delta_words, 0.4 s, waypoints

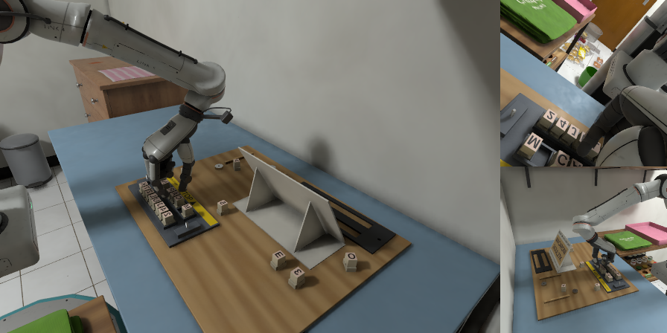R -202 445 661, 0 100 0, -82 0 -57, 12, tips 21 42 177, 22 91 178, 9 61 103, -14 56 90, -31 56 82. Base. Camera 511, 0 49 87, 100 0 0

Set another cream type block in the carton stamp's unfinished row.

R right 2 up 3 away 3 tipaway 0 open 6t500493500i499505500m500501502r500500503l500500502
